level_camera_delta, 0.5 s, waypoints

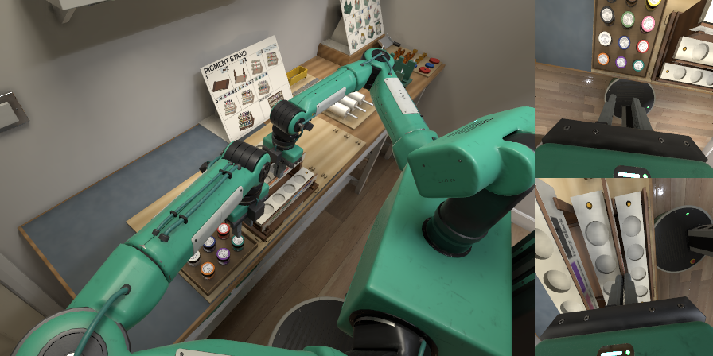R 90 689 649, -1 100 0, 77 0 -64, 4. L -8 614 401, 0 100 0, 64 0 77, 30. Camera 832, 6 74 67, 100 -8 0

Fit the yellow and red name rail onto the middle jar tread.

R500499501500500500496 L500500500500500500500
